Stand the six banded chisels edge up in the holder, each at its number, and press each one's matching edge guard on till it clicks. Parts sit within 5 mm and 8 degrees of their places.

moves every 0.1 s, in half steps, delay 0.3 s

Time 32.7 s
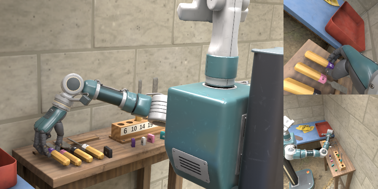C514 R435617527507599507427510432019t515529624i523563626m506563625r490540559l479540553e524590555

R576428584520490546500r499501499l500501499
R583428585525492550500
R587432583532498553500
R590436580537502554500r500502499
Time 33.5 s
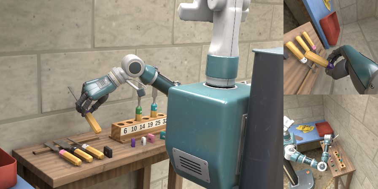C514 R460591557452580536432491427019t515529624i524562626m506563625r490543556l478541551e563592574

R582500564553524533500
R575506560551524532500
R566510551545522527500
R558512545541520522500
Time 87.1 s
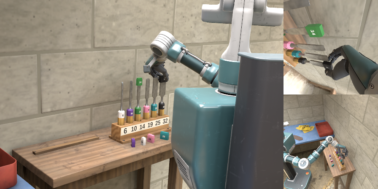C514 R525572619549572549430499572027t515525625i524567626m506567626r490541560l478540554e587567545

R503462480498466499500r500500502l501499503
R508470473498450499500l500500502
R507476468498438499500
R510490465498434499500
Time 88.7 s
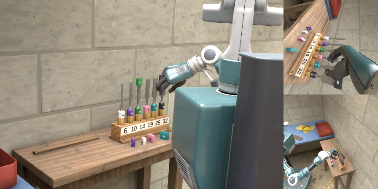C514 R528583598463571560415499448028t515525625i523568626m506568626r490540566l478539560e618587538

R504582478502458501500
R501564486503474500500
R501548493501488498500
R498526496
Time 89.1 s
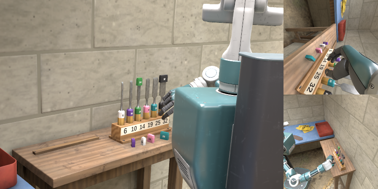C514 R529605591441571539444499417028t515525625i523568626m506568626r490540566l478539560e616597535

hold
hold
R500500497
R501514498501498498500
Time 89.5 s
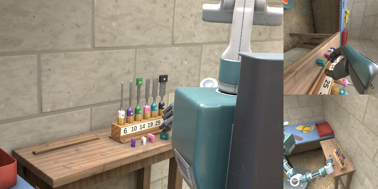C514 R530615590436570532455499411028t515525625i523568626m506568626r490540566l478539560e614600534

R502528497t500504500i500496500m500496500
R501534498t500506500i500494500m500494500
R500528497t500506500i500493500m500494500
R500516497t500505500i500493500m500494500
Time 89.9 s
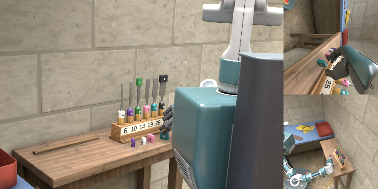C514 R530617589437570532455500411027t515525625i523568626m506568626r490540566l478539560e614601534

Rt500505500i500493500m500494500
Rt500505499i500493499m500494499
Rt500501499i500496499m500493499
Rt501504499m500498499
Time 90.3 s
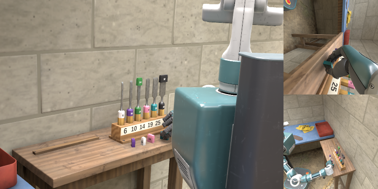C514 R530622589437570532455500411012t515533625i524559626m506560626r490540566l478539560e614603533

Rt501510497i499496498m500497498r500500498l501500499
Rt501515496i499495498m499497497r500500497l501500497
R498486499i499494498m499495497e502488507
R498462499500502500500r500500497l501500497
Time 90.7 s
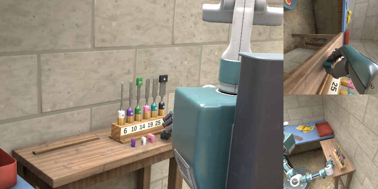C514 R530622589437570532455500411009t515532625i524556626m507557626r490540566l478539559e614603533

R496432502500514500500r500500497
R492414504500530500500i498493498l500500498
R487396507500546500500r499500497l500500498
R484384511500560500500
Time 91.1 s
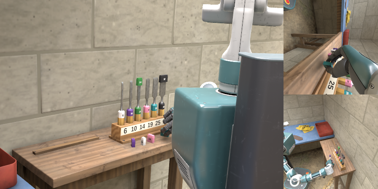C514 R530617590437571532454500411007t515535624i524556626m506558625r491540562l479539556e615601534

R482378514500568500500r500501497l500501498
R482384517500570500500
R479396517500570503500
R478406518500570503500t502512496i499493497r499501498l500501499
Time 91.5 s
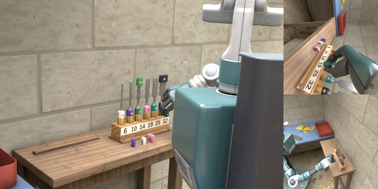C514 R528596593452571552427500432007t514534624i524556626m506558625r490540559l479539554e619596535

R478418518500570503500
R478426521500570500500
R478436521500570500500r500502499l500501499
R476444524500572500500
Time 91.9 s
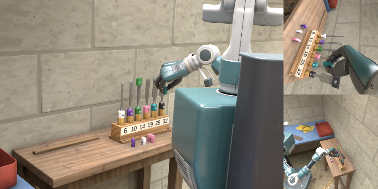C514 R526576598481571568404500473007t515534624i524556626m506558625r490541557l478541552e618585539

R474458528500572500500e421438517
R471470531500572500500
R472482529501566498500
R473492525501556498500
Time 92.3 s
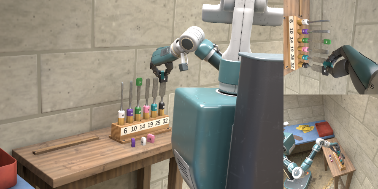C514 R523564603515571569402500521007t515534624i524556626m506558625r490543556l478542551e606573544

R478500521500548497500
R481504521498542499500
R483508515498532499500
R489514507500520500500
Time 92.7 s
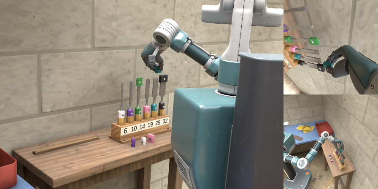C514 R519560608542571557420500560007t515534624i524556626m506558625r490543556l478542551e589563545

R496516502
R500510500501502498500
hold
hold
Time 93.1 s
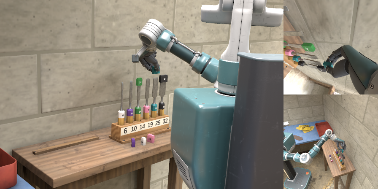C514 R517562611553571546434501575007t515534624i524556626m506558625r490543556l478542551e578560544

hold
R498500496
R498504496502500504500
R498510496505502509500
R500514497507502511500
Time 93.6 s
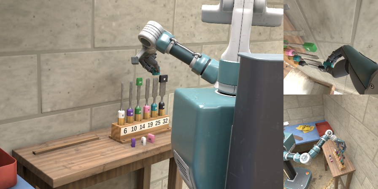C514 R517563611554570547434501575007t515534624i524556626m506558625r490543556l478542551e578560544

R498514499
R498514499
R497514498
R498514496
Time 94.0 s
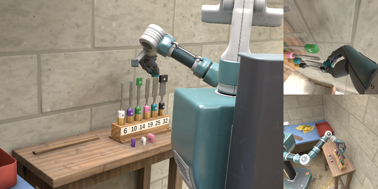C514 R517565611550572548435495575007t515534624i524556626m506558625r490543556l478542551e579563544

hold
hold
hold
R500508497502500501500
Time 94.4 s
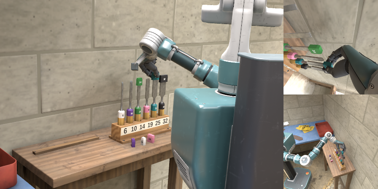C514 R516568611550572548434495575007t515534624i524556626m506558625r490543556l478542551e580565544

R500518497
R500524497
R498520496
R498514496
R500508497
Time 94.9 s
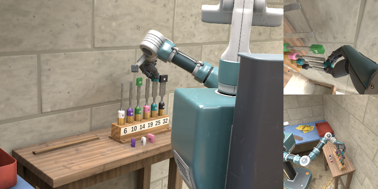C514 R517570611550572549435494575007t515534624i524556626m506558625r490543556l478542551e581567544

R501496498499498502500
R501484498499496502500t504512496i498493497m500495498
R502482497500496500500
hold
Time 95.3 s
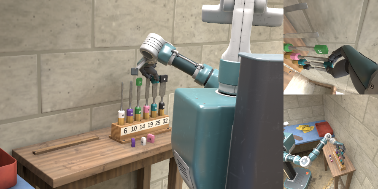C514 R516572611549571549434493575007t514534624i524556625m506557625r490543556l478542551e581568544

hold
hold
hold
R500508497500498500500t501506499i499496499m500497499
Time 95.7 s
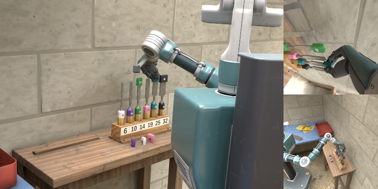C514 R517570611548572550433493574007t515534624i524556625m506557625r490543556l478542551e582567545

R498514496500496500500t500499500i500499500m500499500
R500514497i500501500m500501500
Rt500499500i500502500m500502500
Rt500499500i500503500m500503500
Rt500498500i500503500m500503500
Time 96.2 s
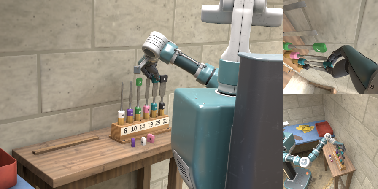C514 R517571611548572551432494573009t515533624i524557626m506558626r490543556l478542551e583568545

Rt500492500i500509500m500509500r500498504l501498502
R498498496t500494500r500499504l500499503
Rm500505500r500498507l501498506
Rl500499504
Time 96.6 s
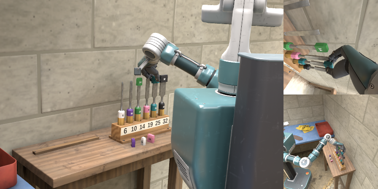C514 R517572611547572551432494573014t515532624i524560626m506561625r490543556l478542551e583569545

Rr500500503
R500486497r500500502l500500502
R500468497r500500502
R493454482503498502500
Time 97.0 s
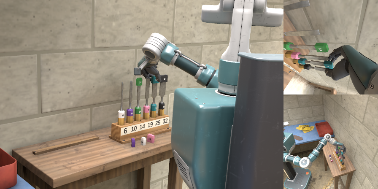C514 R517572611547572551432494573027t515526624i524568626m506568626r490541563l479540556e583569545

R486456459505496504500r500500501l501500501e502478501
R483466437
R483480424498502499500
R486494436495504496500l500499501
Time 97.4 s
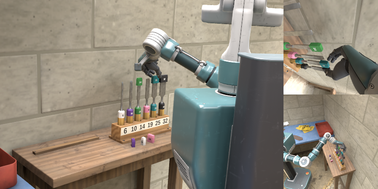C514 R517567610547572552431493572027t515526624i524568626m506568626r490541565l478540558e583566545

R491498465
hold
hold
hold
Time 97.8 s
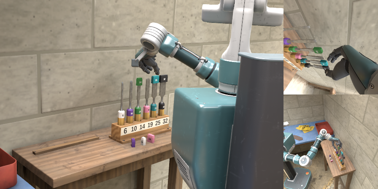C514 R514562597546572552431492572027t515526624i524568626m506568626r490541566l479539559e582564544

Ri500501500
Rt500495501i499507501m500496497
Rt500483502i497519502m499482484
Rt500471501i496530500m499477467
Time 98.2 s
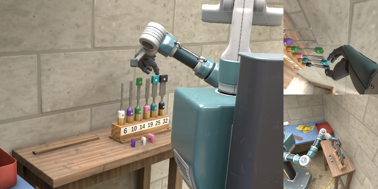C514 R514562596547572551431493573027t515526624i524568626m506568626r490541566l479539560e581563544

Rt501470498i495529497m500483457
Rt501479497i494517496m501493471
Rm501500485
Rt500496499m500500495
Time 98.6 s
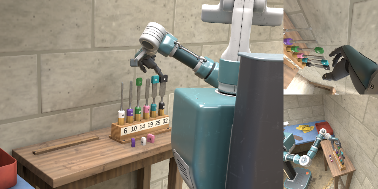C514 R514562596547572551432493573053t514502626i520594627m505546598r490541566l479539560e581563544

Rm500500497
hold
R501500493500496500500t500508501i500497501
R508508481496482499500t500512502i500491502
R519518466491464498500t500514501i500489501
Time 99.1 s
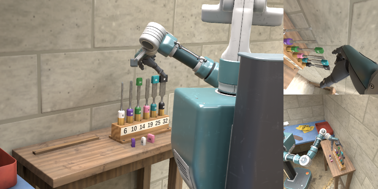C514 R514562596547572551431493573072t515488623i515605624m506543575r490541566l479539560e581563544

R528530454488448496500t500512500i500488500
R530538448488438496500t500510500i500489500
R526546447488432496500t500511500i500488500
R519554449487432497500t500513500i500488500
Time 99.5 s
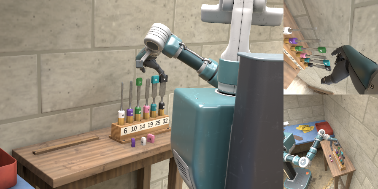C514 R515564593541573554423496564055t515499625i515596626m506543575r490541566l479539560e586566545

R508566453487432497500t500511500i500489500
R496576456490432497500t500509500i500488500
R484588462493430499500t500508500i500495500
R476598466494430501500t500502500i500494500
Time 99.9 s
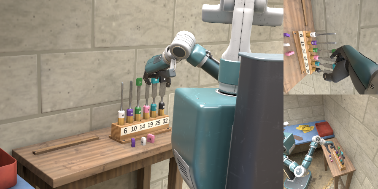C514 R520573584517577562403502525033t515514625i515581625m506543575r490541566l479539560e604577544

R469604471494430501500i500499500
R468602475494434501500t500503499i500494499m500501499l500501499
R470590480494442501500t500503500i500498500m500501500l500501500
R475576483496454502500t500504499i500496499
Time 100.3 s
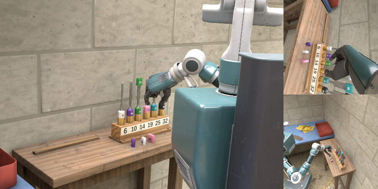C514 R516590576488580559403503477018t515524625i515571626m506543574r490541566l479539560e613590539

R483560489499472502500t500499500i500501500
R492546494500486500500t500499500
R497526498
hold
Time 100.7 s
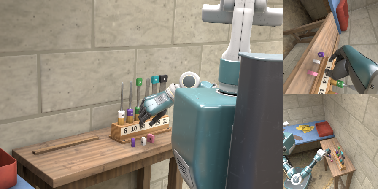C514 R510608572466582546419500441015t515526624i515567625m506544574r490541566l478539559e612599536

hold
hold
R501512498500500500500
R500528500500498500500t500502500i500498500
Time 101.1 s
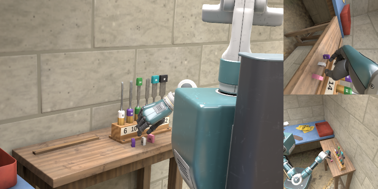C514 R509615571463582544423500436016t515525624i516568625m506544574r490541566l478540560e611602534

R500536500t500505500i500496500
R498530499
R500516497t500504500i500496500
R500506497t500504500i500496500
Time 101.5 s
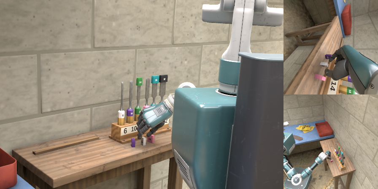C514 R509618572463582544424500435015t515526624i516567625m506544574r490541566l478540560e612603534

Ri500496500
Rt500504500i500496500
Rt499504500i500496500
Rt499504500i500495500
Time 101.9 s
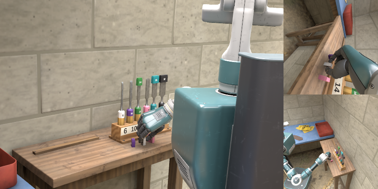C514 R509622572463582544424500435006t515532624i516562625m506544574r490541566l478540560e612605533

Rt500500499i500499500
Rt501504498i501495498m500500499l501500499
Rt501507498i501493497m500500497r500500497l501500497
R498484499500502500500i501494498
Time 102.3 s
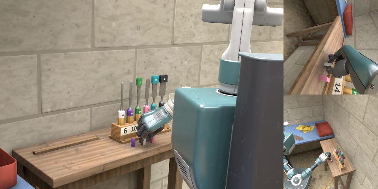C514 R509622571463582544424500435002t515534625i516559626m506544574r490541566l478540560e612605533

R497458498500504500500m500500497r500500497l500500497
R494426498502514501500m500500497r500500497l500500498
R491402495500530503500m500500497l500500498
R488384496500544503500m500500497r500500497l500501498
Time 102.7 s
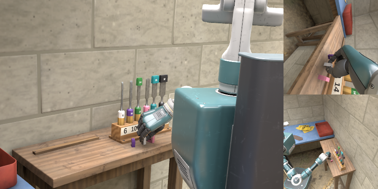C514 R509620572463582544423500436001t515535624i516558625m506544572r490540563l479540557e612605533

R484374495502554501500
R481372495503560502500m500500497r500501498l500501498
R479378494505564504500
R481388495509566505500
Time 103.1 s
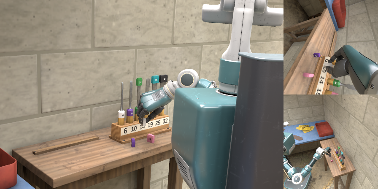C514 R508600572473581551411499454001t515535624i516558625m506544568r490540560l479540554e611597537

R480400497513566503500t501506498m500500498r499501499
R478416498513564503500
R474428500513560503500
R472442504510556503500e428420502
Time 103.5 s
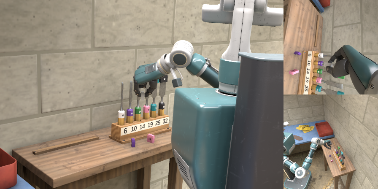C514 R505576572496578562400498497001t515535624i516558625m506544566r490541558l478541553e601583543

R468454508506552502500e437412497
R462468516499552502500e436400488
R453480524493556502500e426402478
R448492528489556504500e410424469
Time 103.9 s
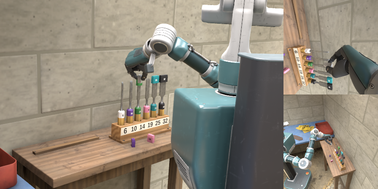C514 R501563573522574564407495537001t515535624i516558625m506545564r490542558l478541552e586568545

R447496530488550506500e410444463
R452504526486542505500e417458461
R458506525488536506500e423462458
R469510517492528504500e441474465
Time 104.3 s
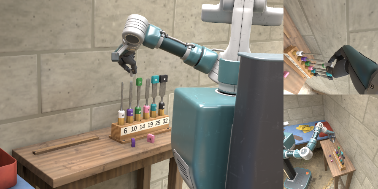C514 R493559577542577548428497569001t515535624i516558625m506545564r490542558l478541552e571549541

R483518509496516502500e468492480
R495516504499506502500e489500494
R500510500
hold
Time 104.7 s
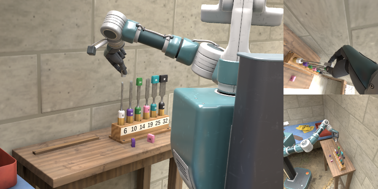C514 R486561581549582531446501584001t515535624i516558625m506545564r490542558l478541552e556541533

hold
hold
hold
hold
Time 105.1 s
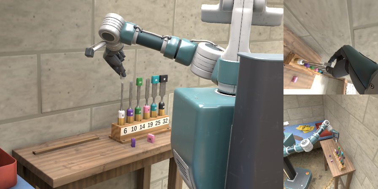C514 R485563581549582530447501585001t515535624i516558625m506545564r490542558l478541552e555541532

hold
R501500498
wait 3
R502504497502498504500
R504510498505498506500e520500510
R504514498505498506500e521496509
R502512497e510492503
R499514494e504496501
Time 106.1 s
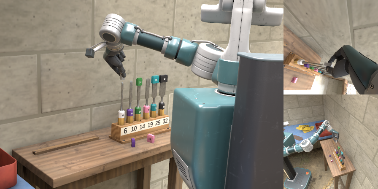C514 R485563582547582531446499584001t515535624i516558625m506545564r490542558l478541552e555542533

R500514497e502498501
R500512497e502500501
hold
hold
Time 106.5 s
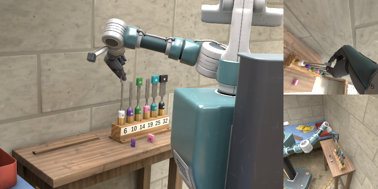C514 R486566582545583533446496584001t515535624i516558625m506545564r490542558l478541552e559540534

R501498498
hold
R501504498
R502512497499500502500
R502520497
R502522497
